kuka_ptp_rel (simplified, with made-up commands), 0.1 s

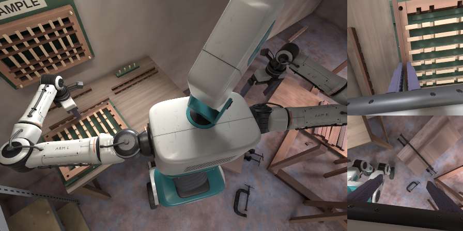R joints 46 117 -22 138 -57 93 -146, 225 -370 1039, 0 0 -100, 0 -100 0, 128. L joints 99 87 -105 101 89 -84 -51, 382 496 873, 1 0 -100, -91 -42 -1, 11. Torso joints 338. Base. Camera -162 194 1729, 45 -19 -87, -24 -97 9

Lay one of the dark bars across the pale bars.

L: PTP_REL {A1 -0.46, A2 3.57, A3 0.58, A4 3.95, A5 -0.76, A6 -0.40, A7 0.46}
L: GRIP(0.2)
